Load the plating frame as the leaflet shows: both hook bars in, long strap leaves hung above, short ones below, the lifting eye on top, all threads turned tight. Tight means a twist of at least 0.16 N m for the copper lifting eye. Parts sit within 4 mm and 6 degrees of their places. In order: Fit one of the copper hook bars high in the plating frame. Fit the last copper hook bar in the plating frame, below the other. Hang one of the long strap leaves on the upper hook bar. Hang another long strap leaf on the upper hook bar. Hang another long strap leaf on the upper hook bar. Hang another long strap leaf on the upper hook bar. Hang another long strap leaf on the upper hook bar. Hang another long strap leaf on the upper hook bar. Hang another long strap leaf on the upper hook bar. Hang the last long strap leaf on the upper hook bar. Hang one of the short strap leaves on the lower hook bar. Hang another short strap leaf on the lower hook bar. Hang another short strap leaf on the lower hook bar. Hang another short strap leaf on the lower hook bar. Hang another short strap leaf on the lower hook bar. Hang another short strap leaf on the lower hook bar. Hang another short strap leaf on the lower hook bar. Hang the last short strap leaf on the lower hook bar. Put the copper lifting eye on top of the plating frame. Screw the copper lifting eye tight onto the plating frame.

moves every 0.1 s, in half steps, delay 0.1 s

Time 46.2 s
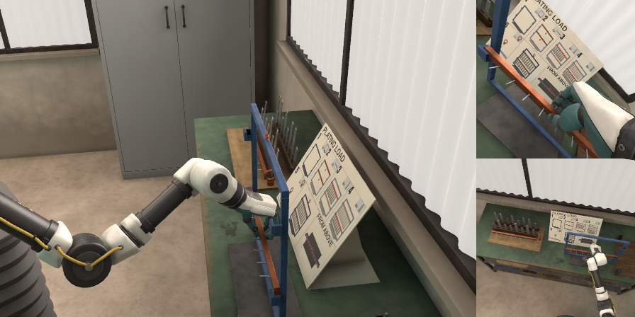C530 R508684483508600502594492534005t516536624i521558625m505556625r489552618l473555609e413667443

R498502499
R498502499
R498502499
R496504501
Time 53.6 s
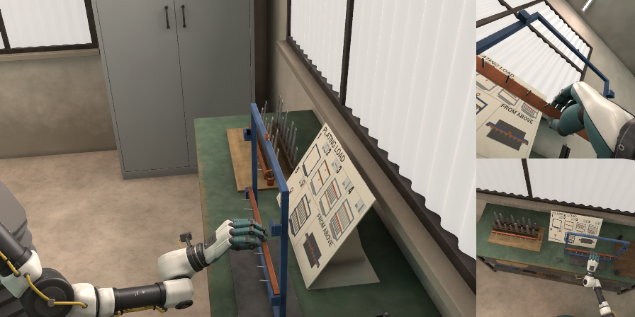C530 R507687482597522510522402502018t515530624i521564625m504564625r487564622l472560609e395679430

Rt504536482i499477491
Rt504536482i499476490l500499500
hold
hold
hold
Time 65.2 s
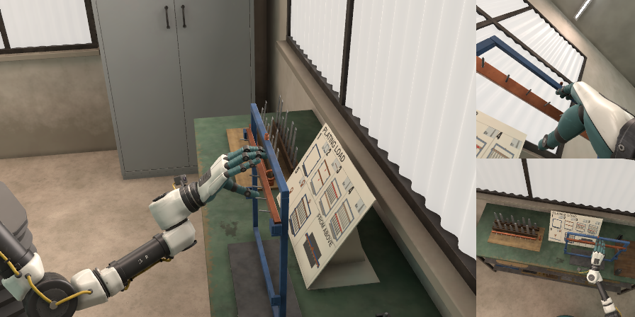C530 R507641482598517510517401500096t515488623i521605625m504605626r488607621l472603603e399676424

Rm499516496
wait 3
Rm499516495r500500501
hold
Rm499517495
Rr499500500
hold
Rr500499500
hold
hold
R490490499
R468490497m499518494
R443490495
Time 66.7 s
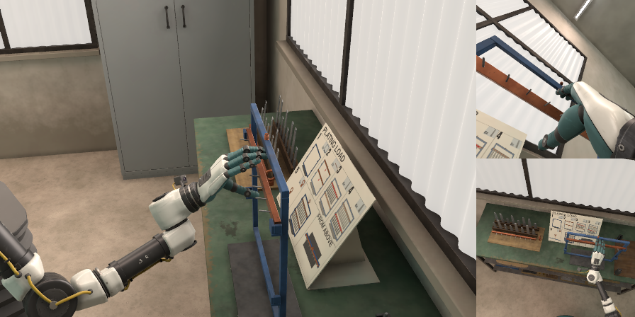C530 R506641482598517510517401501096t515488623i521605625m504606626r488607622l472603603e399676424

R423494494499500502500
R420510497499500510500m500494502
R433526507498500522500m501486505
R454538515497500532500m501486504
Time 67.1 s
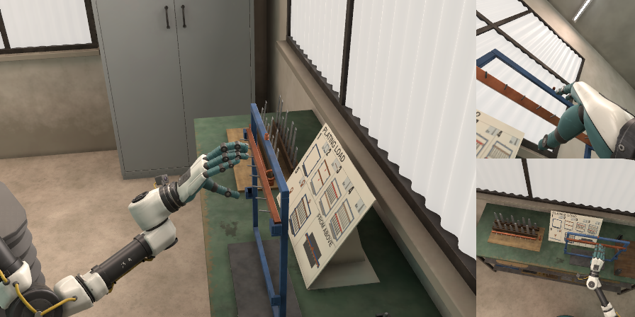C530 R493641481598519510519402501096t515488623i521604625m503621621r488607622l472603603e390679420

R470544522497500539500m501492502
R480546525496500541500
R484546526494500540500
R484546525494500540500
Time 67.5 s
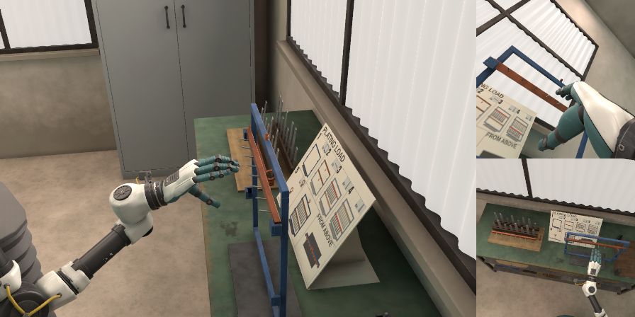C530 R486650484590542509542409502096t515488623i521604625m504607625r488607622l472603603e380685429

R484546525494500540500
R484546525496500543500
R484548525496500543500
R486546525496500543500
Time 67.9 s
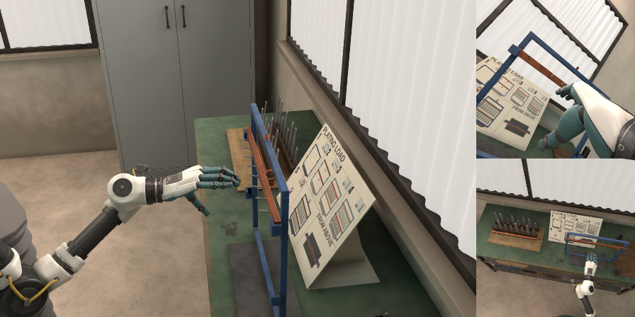C530 R483661489575565508565424505096t515488623i521604625m504607625r488607622l472603603e374687443

R486546525494500542500
R487542523495500538500
R488534519497500530500
R492522512498500522500
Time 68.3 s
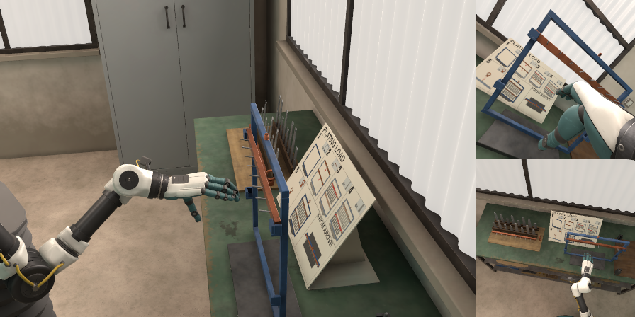C530 R480671494555584506583445507096t515488623i521604625m504607625r488607622l472603603e375686454

R494510507
hold
hold
R498496499
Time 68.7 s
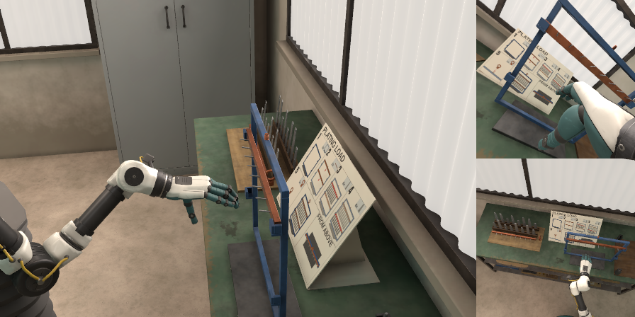C530 R479675495546589505588454508096t515488623i521604625m504607625r488607622l472603603e376685456

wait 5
R499496502
hold
hold
R498498499
hold
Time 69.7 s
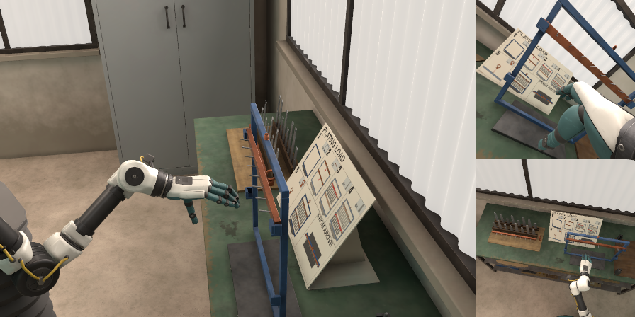C530 R479675495546589505588454508096t515488623i521604625m504607625r488607622l472603603e376685456

hold
B501501500
B503504500
B507508500
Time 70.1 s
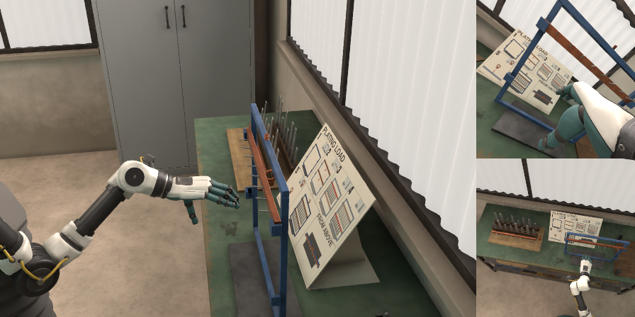C530 R479675495546589505588454508096t515488623i521604625m504607625r488607622l472603603e376685456

B512514500
B517519500
B521525500
R500498506 B525529500
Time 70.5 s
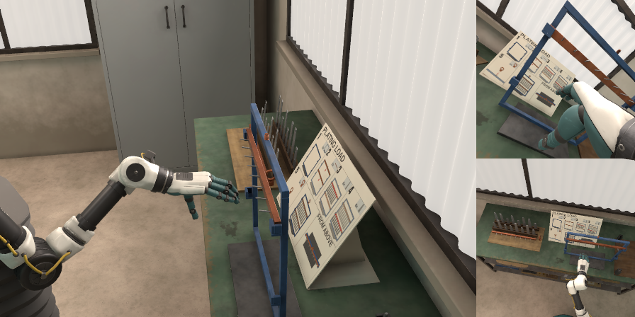C530 R479675502546588505588453508096t515488623i521604625m504607625r488607622l472603603e376685464

B529533500
B533537500
B536541500
B539545500
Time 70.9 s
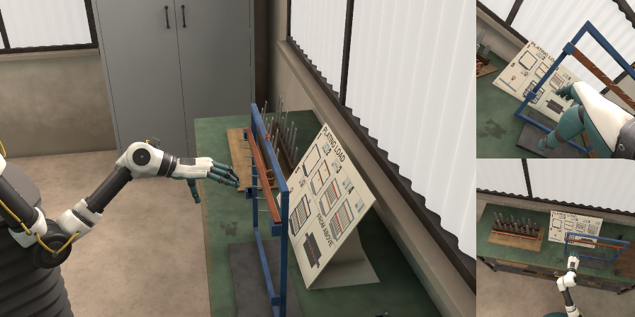C530 R480675520546588505588453508096t515488623i521604625m504607625r488607622l472603603e377685482

B541548501
B544551501
B546553500
B547554500
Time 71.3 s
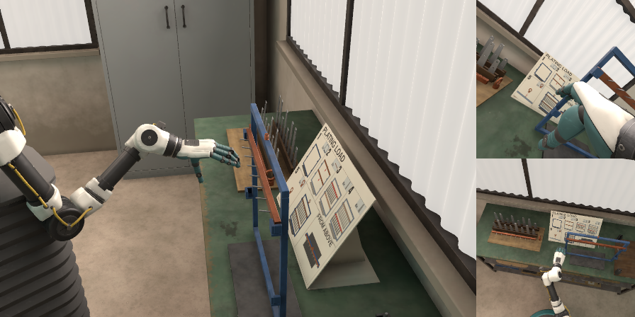C530 R480675547546589505588453508096t515488623i521604625m504607625r488607622l472603603e377685509

B548555500
B548555500
B548556500
B548556500
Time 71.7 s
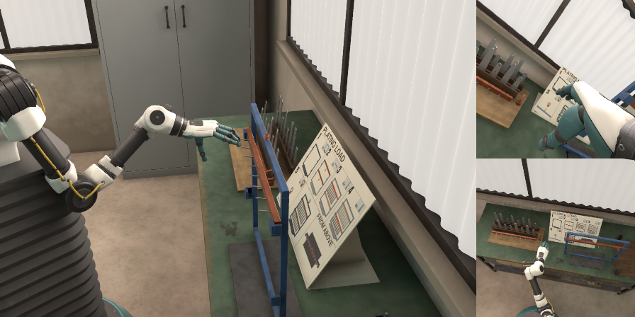C530 R481675579546589505588454508096t515488623i521604625m504607625r488607622l472603603e378685540

B547554501
B546553501
B546552500
B543549500
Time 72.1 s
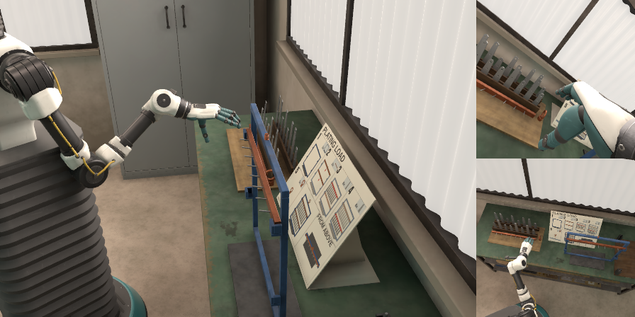C530 R482675610546589505588454508096t515488623i521604625m504607625r488607622l472603603e379685571

B541547500
B537544500
B535540500
B532536500
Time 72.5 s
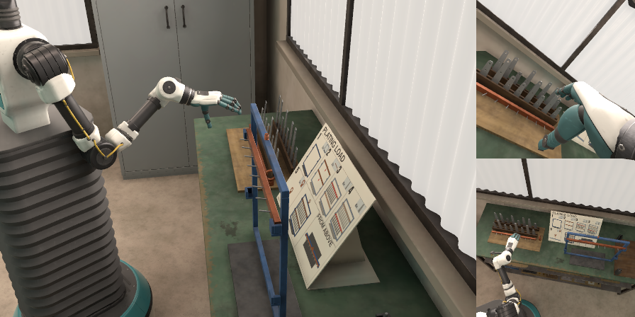C530 R482675637546589505588454508096t515488623i521604625m504607625r488607622l472603603e379685597

B528532500
B523527500
B519522500
B515517500
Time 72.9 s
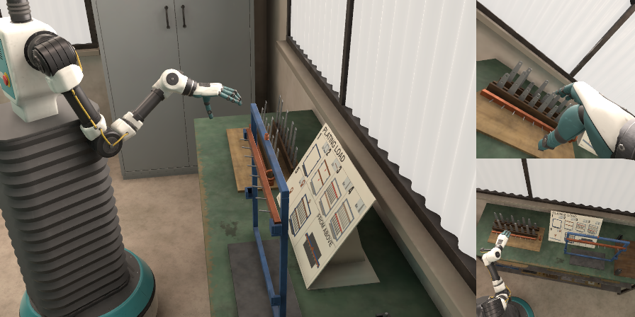C530 R483675655546589505588454508096t515488623i521604625m504607625r488607622l472603603e380685616

B511513500
B506507500
hold
hold
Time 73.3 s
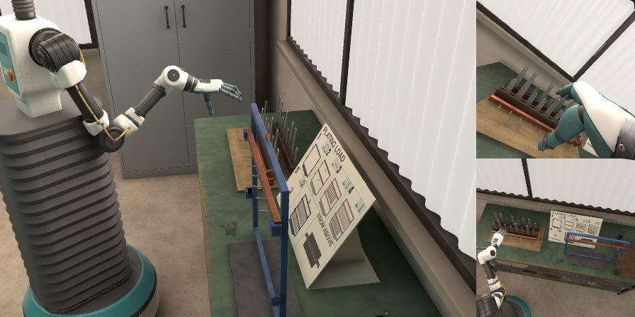C530 R483675663546589505588454508096t515488623i521604625m504607625r488607622l472603603e380685623

hold
hold
hold
hold
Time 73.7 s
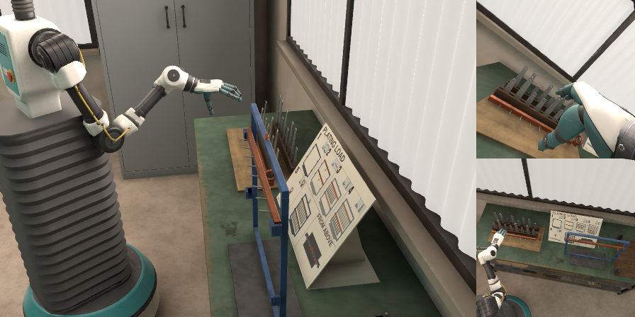C530 R483675662546589505588454508096t515488623i521604625m504607625r488607622l472603603e380685623

hold
hold
hold
R508496494500500506500
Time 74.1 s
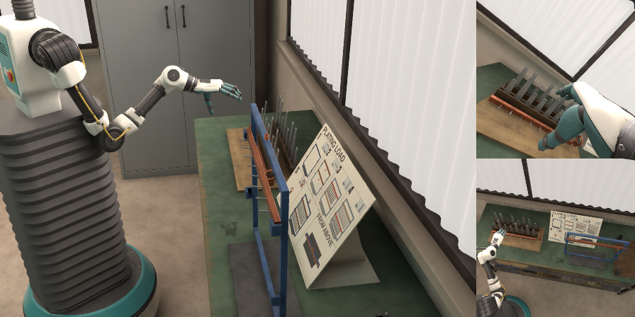C530 R483675663546589505588454508096t515488623i521604625m504607625r488607622l472603603e380685623

R519496485497500516500
R535494475496500526500
R543494467497500532500
R548494464495498536500
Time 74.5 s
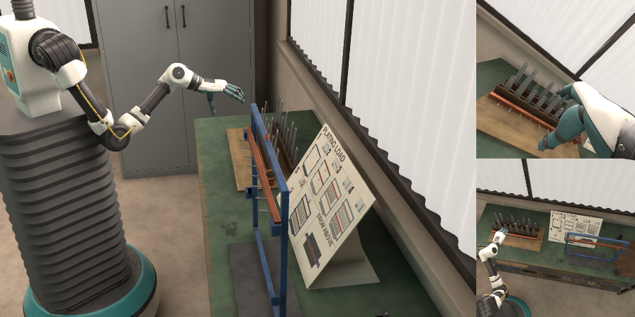C530 R486675660538593504592462509096t515488623i521604625m504607625r488607622l472603603e388683621

R546494464495498536500
R538494470497500530500
R528494477498500522500
R514494488498500514500
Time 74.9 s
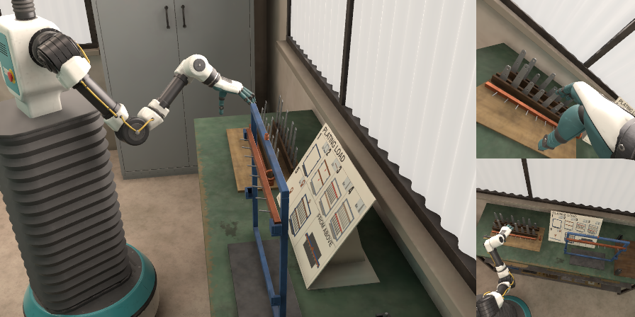C530 R495675653515599502598485510096t515488623i521604625m504607625r488607622l472603603e405675615

R506494493
hold
hold
hold
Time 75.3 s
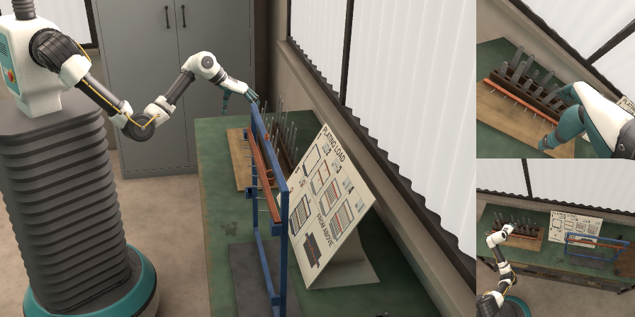C530 R497675651509600501599491510096t515488623i521604625m504607625r488607622l472603603e410672614

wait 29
Rt502501501i500503499
Rt524515503i501509496m500506500r500502499
Rt552545494i503525486m500518496r499511496l498504498
Rt557574475i504532478m500531489r498519492l495507496
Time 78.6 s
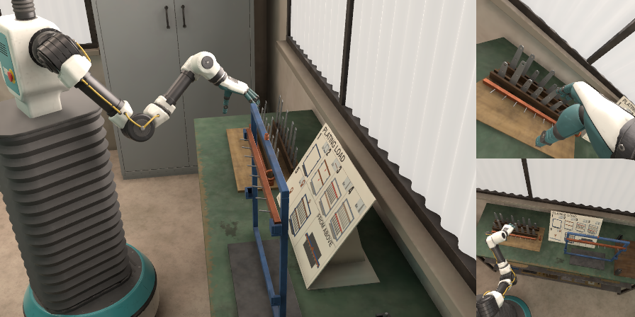C530 R497675651509600501599491510096t530496625i522609623m504610625r487608621l472603603e410672614

Rt528589456i504528478m500536480r496532480l491513489
Rt490575457m500523486r496522485l490516485
Rm500514488r497513490l492514485
Rt483517491i501504496m500505495r499503497l496507492
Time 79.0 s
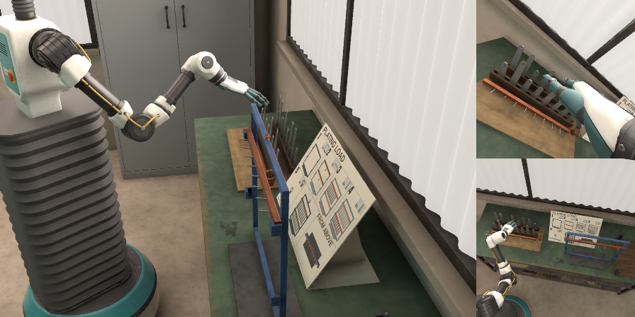C530 R497675651509600501599491510034t569594579i526638604m504648607r483639604l463618591e410672614

Rt493501503i502499500m500486510r500495504
Rt494491512i503489510m500436522r502462519l501485511
Rt487484516i503479516m501397492r505413504l509443514
Rt478480514i502478515m501410450r507406460l516418485
